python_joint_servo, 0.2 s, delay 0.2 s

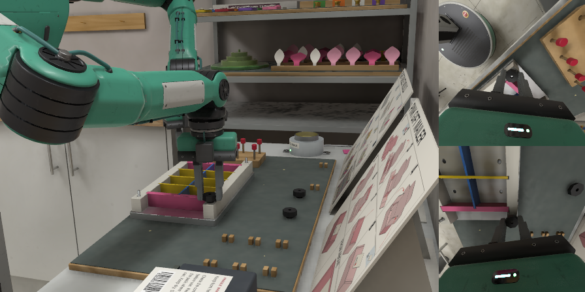R joints 60 10 -90 90 -120 85 161, 491 60 896, 0 0 -100, 98 18 0, 26. L joints 78 71 -125 129 53 -59 -162, 333 341 895, 0 0 -100, 79 61 0, 26. Torso joints 789. Base. Camera 800 -799 1231, -31 92 -25, 95 31 -4
right.servo_j([1.046, 0.179, -1.575, 1.574, -2.095, 1.480, 2.809])
right.gripper.move(0.026)
left.servo_j([1.356, 1.248, -2.180, 2.257, 0.924, -1.030, -2.833])
left.gripper.move(0.026)
torso.move(0.789)
base.move(0.000, 0.000, 0.000)

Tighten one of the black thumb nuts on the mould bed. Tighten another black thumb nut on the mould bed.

right.servo_j([1.048, 0.177, -1.573, 1.576, -2.097, 1.478, 2.812])
right.gripper.move(0.037)
left.servo_j([1.355, 1.247, -2.179, 2.260, 0.916, -1.035, -2.827])
left.gripper.move(0.037)
